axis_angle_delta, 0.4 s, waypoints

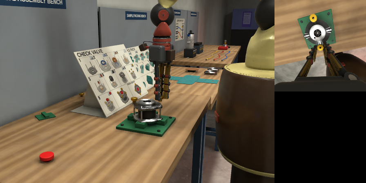R 416 26 129, 0 0 -100, -51 -86 0, 23. Base. Camera 424 967 390, 8 -96 -26, -100 -8 0

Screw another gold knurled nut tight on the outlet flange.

position: 0.0 -0.2 -1.4; rotation: 1.00 -0.04 -0.07 0.1; gripper: 0.0
